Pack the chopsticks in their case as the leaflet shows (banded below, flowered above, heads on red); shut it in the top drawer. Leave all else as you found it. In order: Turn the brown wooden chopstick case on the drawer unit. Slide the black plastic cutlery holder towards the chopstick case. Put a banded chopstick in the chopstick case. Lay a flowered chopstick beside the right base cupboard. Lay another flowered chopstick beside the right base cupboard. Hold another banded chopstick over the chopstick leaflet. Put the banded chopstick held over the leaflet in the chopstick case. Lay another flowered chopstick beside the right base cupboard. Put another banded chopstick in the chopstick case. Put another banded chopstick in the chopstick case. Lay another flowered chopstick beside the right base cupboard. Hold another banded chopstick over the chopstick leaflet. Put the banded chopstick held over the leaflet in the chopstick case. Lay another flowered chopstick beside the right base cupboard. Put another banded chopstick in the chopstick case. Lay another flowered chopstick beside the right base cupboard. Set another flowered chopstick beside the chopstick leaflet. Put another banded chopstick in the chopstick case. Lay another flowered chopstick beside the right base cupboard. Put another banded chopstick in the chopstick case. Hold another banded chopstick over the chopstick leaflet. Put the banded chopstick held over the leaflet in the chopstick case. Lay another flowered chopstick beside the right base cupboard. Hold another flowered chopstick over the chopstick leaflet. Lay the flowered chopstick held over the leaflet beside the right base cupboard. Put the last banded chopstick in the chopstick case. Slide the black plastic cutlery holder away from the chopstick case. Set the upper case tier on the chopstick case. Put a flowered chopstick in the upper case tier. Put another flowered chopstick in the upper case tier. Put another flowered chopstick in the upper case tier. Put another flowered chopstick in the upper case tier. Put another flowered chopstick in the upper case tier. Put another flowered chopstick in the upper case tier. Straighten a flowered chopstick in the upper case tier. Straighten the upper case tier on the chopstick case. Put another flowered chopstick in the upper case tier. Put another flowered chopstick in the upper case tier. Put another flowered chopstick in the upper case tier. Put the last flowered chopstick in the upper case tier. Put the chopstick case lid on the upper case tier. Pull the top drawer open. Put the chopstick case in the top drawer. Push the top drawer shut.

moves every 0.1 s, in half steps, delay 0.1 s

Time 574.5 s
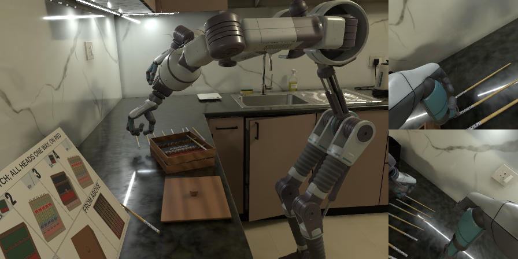C516 R460553674500600501402500482119t521486652i530630654m506630654e551531768 L437603600501600500598499522003t524459633i526425636m509446593e525500519

L500504500
hold
hold
L492522497t500502500i500498500
